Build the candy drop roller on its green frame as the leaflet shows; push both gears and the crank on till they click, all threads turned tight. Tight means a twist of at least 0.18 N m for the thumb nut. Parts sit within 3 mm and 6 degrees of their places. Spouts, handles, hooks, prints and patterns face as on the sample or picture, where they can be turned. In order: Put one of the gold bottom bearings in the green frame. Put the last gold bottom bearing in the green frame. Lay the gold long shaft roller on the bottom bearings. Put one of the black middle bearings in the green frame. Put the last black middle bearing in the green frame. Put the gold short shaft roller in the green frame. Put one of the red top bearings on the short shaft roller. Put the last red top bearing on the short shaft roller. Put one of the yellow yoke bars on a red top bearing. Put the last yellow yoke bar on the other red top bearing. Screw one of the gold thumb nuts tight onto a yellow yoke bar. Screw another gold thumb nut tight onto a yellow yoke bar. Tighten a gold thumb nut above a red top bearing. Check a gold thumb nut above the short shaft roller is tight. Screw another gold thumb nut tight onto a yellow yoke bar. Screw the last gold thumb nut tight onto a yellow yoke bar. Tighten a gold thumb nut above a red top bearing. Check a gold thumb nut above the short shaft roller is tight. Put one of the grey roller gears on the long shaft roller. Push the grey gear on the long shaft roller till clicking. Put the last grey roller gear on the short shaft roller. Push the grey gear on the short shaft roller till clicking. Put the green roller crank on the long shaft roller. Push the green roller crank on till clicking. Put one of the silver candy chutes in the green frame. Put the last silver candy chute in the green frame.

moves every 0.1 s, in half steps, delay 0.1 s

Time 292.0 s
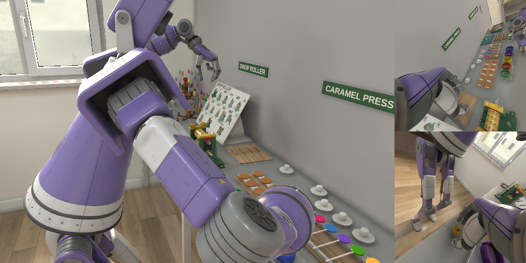C521 R532644401500600500430500572042t514518624i524575625m506575625r490540566e513569329 L510551546500600500406500533033t515478624i524429625m506429625r490460566e421534554

hold
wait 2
Rt501506500i500495500m500495500
Rt501512500i500489500m500490500
Rt500512500i500488500m500489500
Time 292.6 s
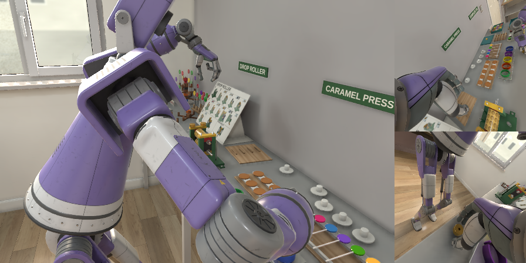C521 R532645401500600500430500572039t515519624i523574625m506574625r490540566e513570330 L510551546500600500406500533033t515478624i524429625m506429625r490460566e421534554

Rt500502500i500499500m500499500
Rt500507498i500497499m500497499r500500498
Rt501514496i499494498m500495498r500500497
Rt502518494i499490497m500491497r500500497
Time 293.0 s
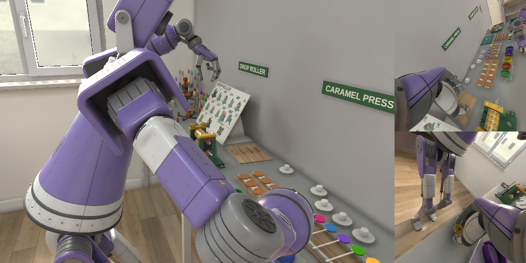C521 R532645401500600500430500572023t515528624i524566625m506566625r490540566e513570330 L510551546500600500406500533033t515478624i524429625m506429625r490460566e421534554

Rt502516495r500500497
Rr500500497
Rr500500497
Rr500500497
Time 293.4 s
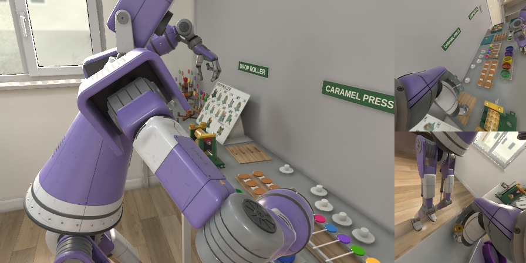C521 R532645401500600500430500572018t515531623i524565625m506565624r490540561e513570330 L510551546500600500406500533033t515478624i524429625m506429625r490460566e421534554

Rr500501497
hold
R500490500
R500472500r500501498
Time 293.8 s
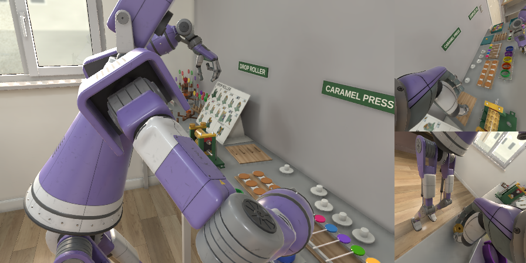C521 R532645401500600500430500572018t515531624i524565625m506565624r490541558e513570330 L510551546500600500406500533033t515478624i524429625m506429625r490460566e421534554

R503450501
R507430506500496500500
R521420516500486500500
R538420528498476501500
